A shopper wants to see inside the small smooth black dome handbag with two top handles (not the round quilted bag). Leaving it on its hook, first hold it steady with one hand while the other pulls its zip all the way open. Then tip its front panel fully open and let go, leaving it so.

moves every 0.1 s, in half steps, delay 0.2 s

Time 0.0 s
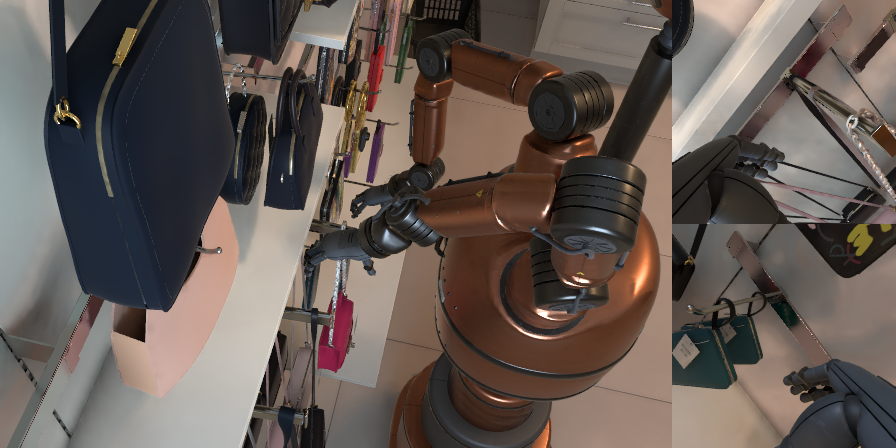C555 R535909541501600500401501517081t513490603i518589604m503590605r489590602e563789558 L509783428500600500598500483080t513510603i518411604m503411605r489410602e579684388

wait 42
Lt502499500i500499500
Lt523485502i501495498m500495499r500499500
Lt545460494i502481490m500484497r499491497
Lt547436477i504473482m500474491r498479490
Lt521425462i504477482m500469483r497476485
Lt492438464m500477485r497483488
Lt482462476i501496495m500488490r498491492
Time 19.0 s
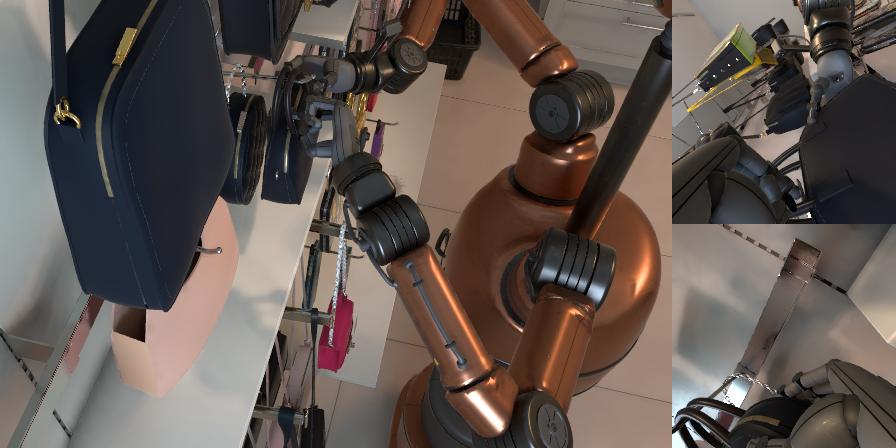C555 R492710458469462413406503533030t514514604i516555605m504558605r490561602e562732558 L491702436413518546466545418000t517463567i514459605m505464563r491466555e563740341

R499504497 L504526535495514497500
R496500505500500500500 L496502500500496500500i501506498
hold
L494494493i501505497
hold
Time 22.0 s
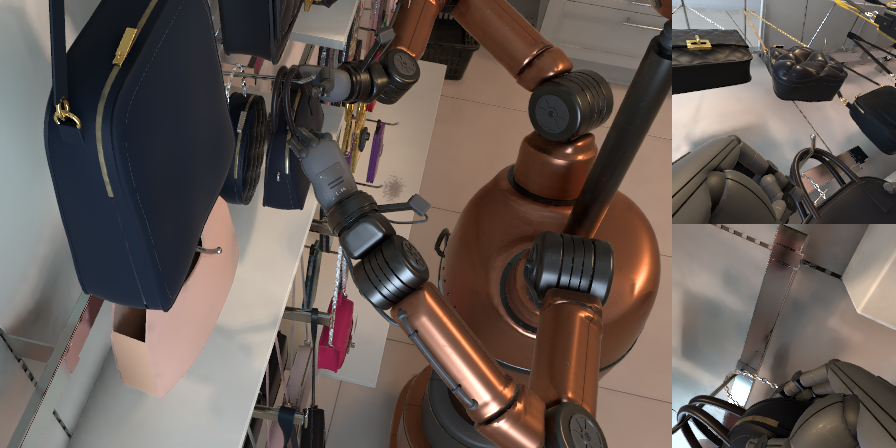C555 R491712457474454415404505527030t515513605i520554605m504557605r490560602e558740557 L495700425462538584539589477000t517463567i515461604m505464563r491466555e574741337

L497500492518504471500
L497502492516504470500
L492504494512506468500i499499501
L486504498511506467500
L478506505506508468500
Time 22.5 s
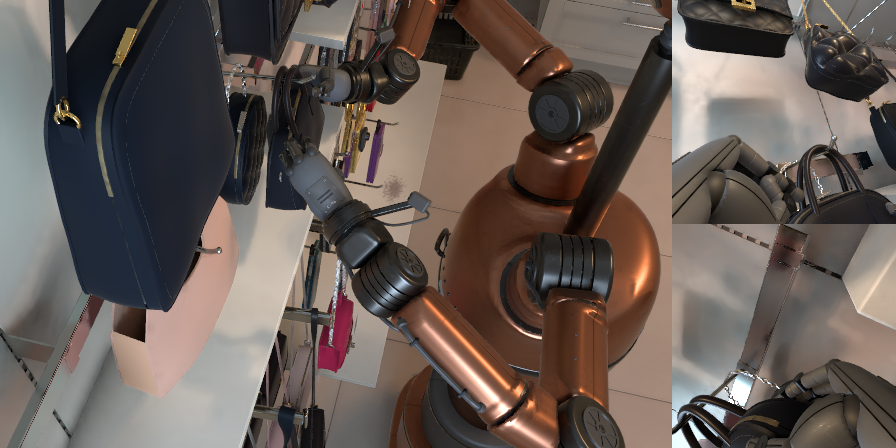C555 R491712457474454415404505527030t515514605i517555605m504557605r490560602e558740557 L494701422478534592566574489000t517463567i515461604m505464563r491466555e578736338

Rt501534489i500480492 L472508509503512469500i500499501
L469508510501514470500
L470508508500512471500
L477504507499508478500
L487502505500504487500
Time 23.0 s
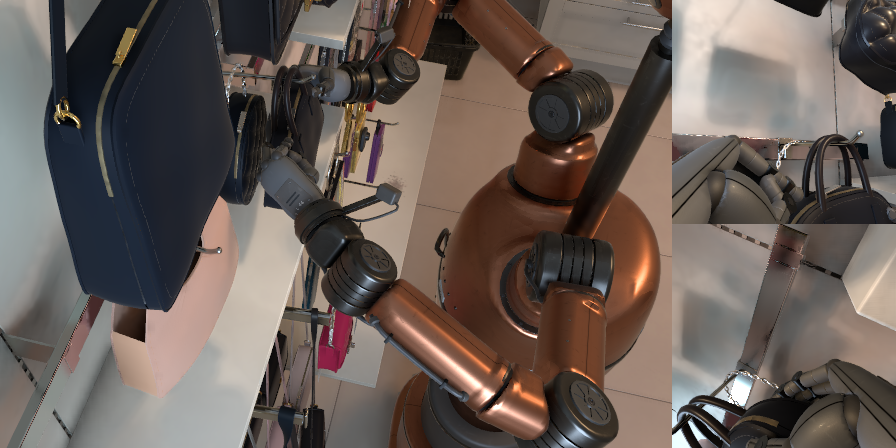C555 R491712457474454415404505527030t515513605i520554605m504557605r490560602e557740557 L487703424498534594584552482000t517463567i515461604m505464563r491466555e572728342

L497500503501502494500
hold
hold
L500500504499502497500
L502500510498504495500
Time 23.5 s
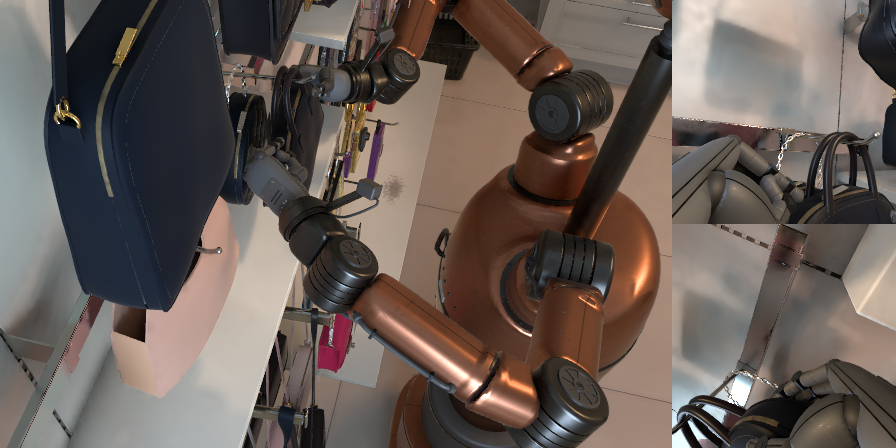C555 R491712457474454415404505527030t515513605i520554605m504557605r490560602e558740557 L486703424503534594587546480000t517463567i515461604m505464563r491466555e570726344

L502502514497506492500
L505502518497506492500
L507502519498504495500
Rt500534489i497479492 L508504517499504497500
L509502513
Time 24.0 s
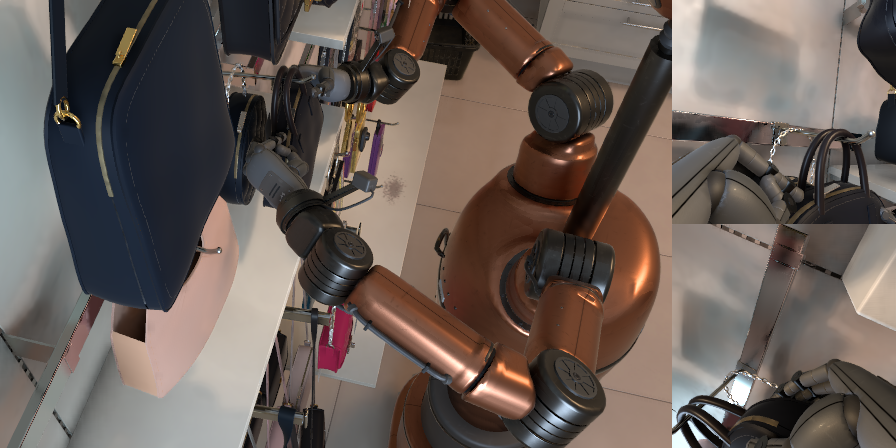C555 R491712457474454415404505527030t515513605i520554605m504557605r490560602e558740557 L487704427509536593588541476000t517463567i515461604m505464563r491466555e569723345

L510502511
L511502514
L512502517498500499500i499498501
L510502520
L510502527
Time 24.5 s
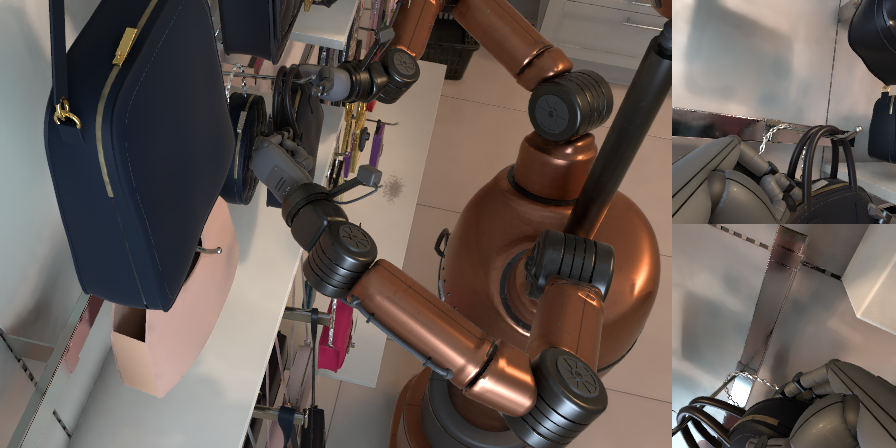C555 R491712457473454415404505527030t515513605i518555606m504557605r490560602e558740557 L489704430510536593588540475000t517463567i515461604m505464563r491466555e569723346

L512502532
Rt497533489i498479491r501497500 L512502536
L512504541i499497501
L512504545
Rt493532490 L513506543
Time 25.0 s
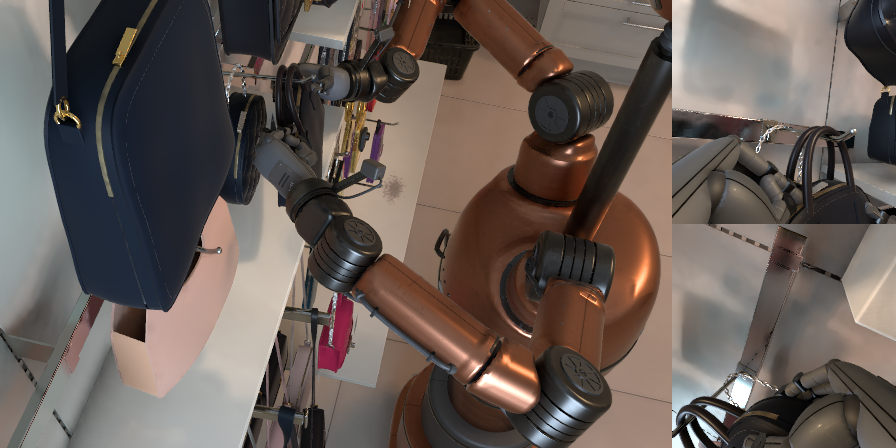C555 R491711458474454415404505527030t519515604i516556606m504557605r491559602e558741558 L489704432509535593589540477000t517463567i515466602m505464563r491466555e570721346

L512508541i498492503
L511508538i498490504
Rt497532490i501479492m500490496r499496499 Li498489505
Li497487505
Li497485505
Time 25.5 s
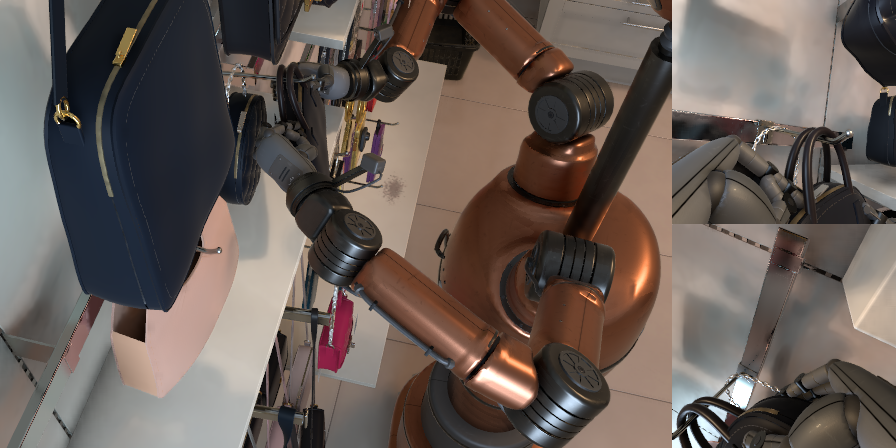C555 R491711458474453415404505527029t520515604i516557606m504557606r491558602e558741558 L489703433509535593589540476000t517463567i516469601m505464563r491466555e569720347

Li497483505
Li497484505
Rt494530490i500478492 Li497484504
L504510528i497484504
L504508530498498499500i497486504
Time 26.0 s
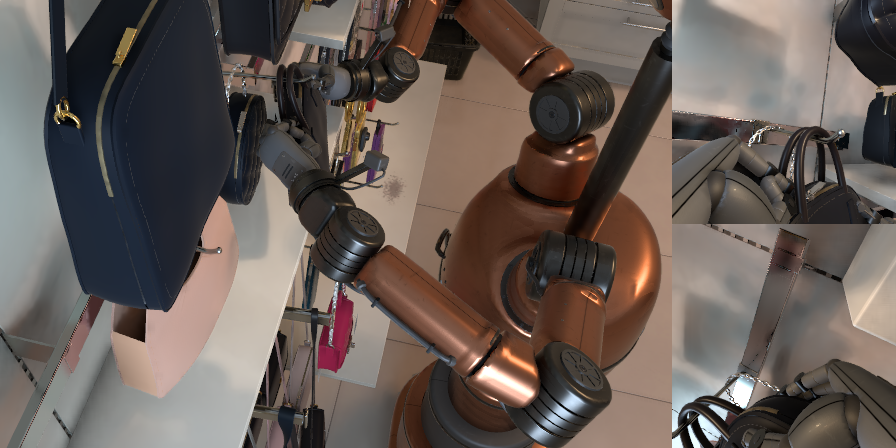C555 R491711458474454415404504527029t521516604i516558606m504557605r490558602e558741558 L490703434510535593588540476000t517463567i515464603m505464563r491466555e569720347

L505508533498496499500i497483504
L504508535498492499500i497485504
L503508537496490500500i497483504
L503506537496492500500i497482504
L503508537496496498500
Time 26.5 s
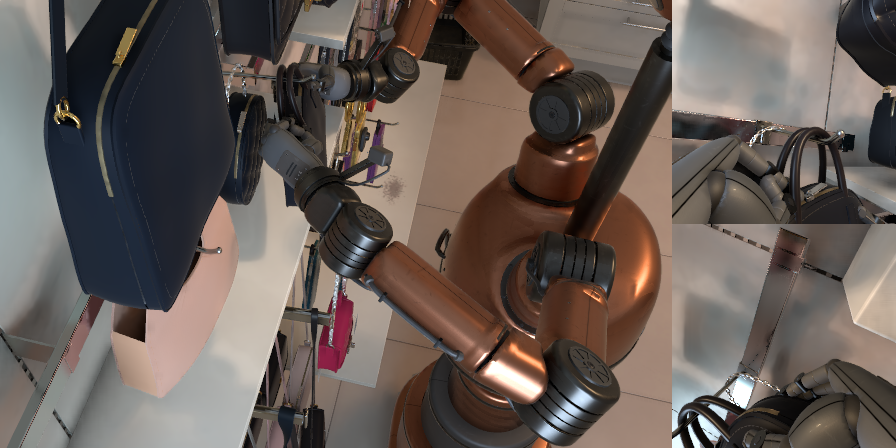C555 R491711458474454415404504527029t520516604i516558606m504558605r490558602e558741558 L490703435503535593590540482000t517463567i515463603m505464563r491466555e572718348

L501508531498498499500i497482504
Li497482504
Lt501500500i497481504
Li497484503
Li497484503
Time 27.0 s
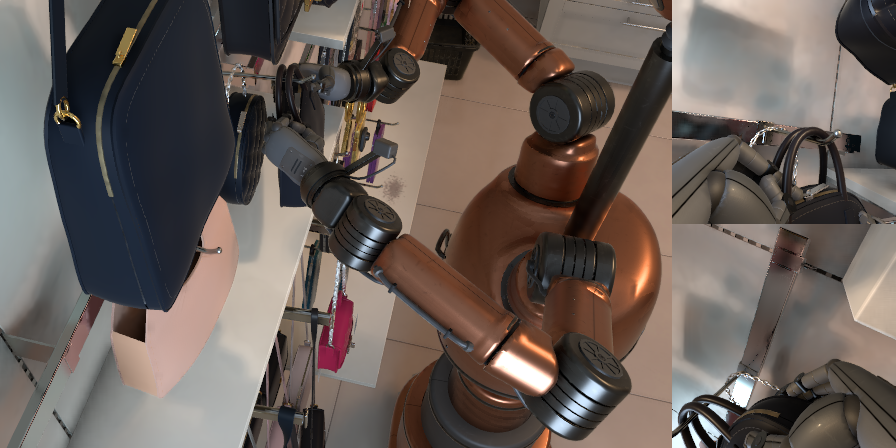C555 R491712457474454415404504527029t518516604i516557606m504558606r490559602e558741558 L490703436500535594591540485000t517463567i514459605m505463563r491466555e574716348

Li498487502
Rt500532490i501480493 L501506522
L500504515497504497500i498491501m500501500
L496500505498504495500i499492501
L493498492500502496500i499494501r501501501
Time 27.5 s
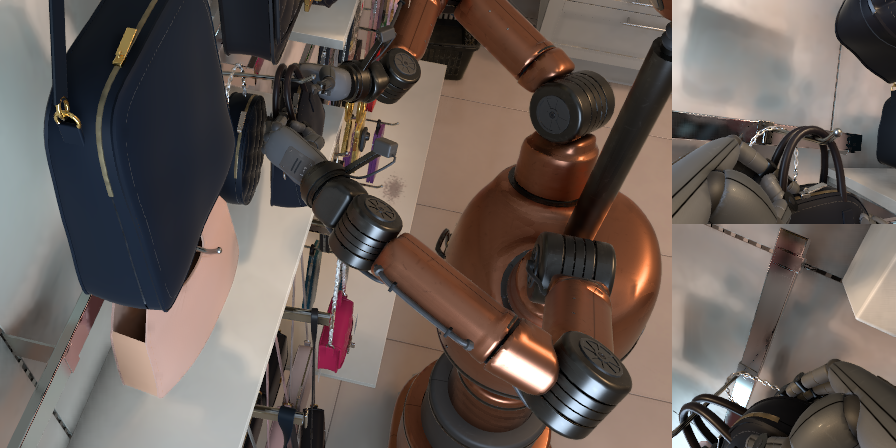C555 R491712457473454415404504528030t517515604i517556606m504558605r490559602e558740558 L490703436499536593591540485000t518463567i513451607m505463563r491466555e574716348

Rt501533489 L491496476i499495501m500501499
L493494462501496498500i499497500
Rt504534488 L498494457498492504500i500499500
L505492460498490510500i500501500
L517490473497486516500i500503500m500499500
